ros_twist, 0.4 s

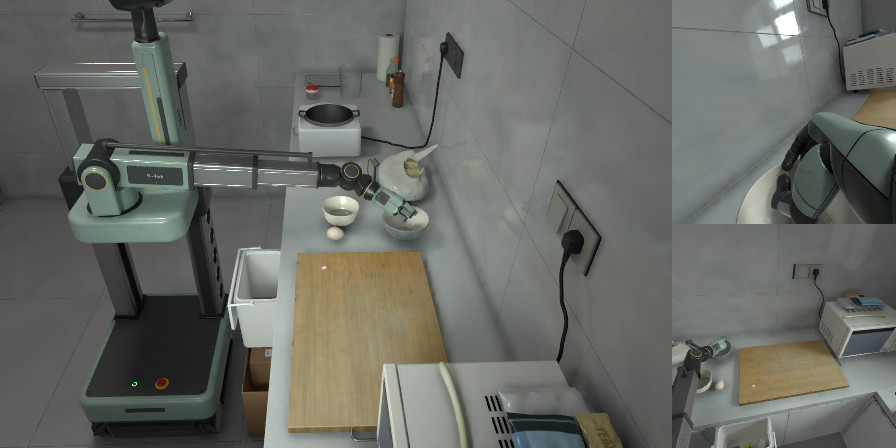R 69 927 89, -14 76 -63, 92 34 20, 0, tips 17 34 106, 19 55 108, 6 43 70, -10 41 62. Camera 1381 634 1003, -81 3 -59, 3 100 1

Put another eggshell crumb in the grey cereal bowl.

twist: {linear: {x: 0.002, y: 0.000, z: -0.084}, angular: {x: -0.41, y: -0.10, z: 0.00}}
gripper: {position: 0.000}
thumb: {thumb_x: 0.000, thumb_y: 0.000, thumb_z: 0.000}
index: {index_x: 0.000, index_y: 0.000, index_z: 0.000}
middle: {middle_x: 0.000, middle_y: 0.000, middle_z: 0.000}
ring: {ring_x: 0.000, ring_y: 0.000, ring_z: 0.000}
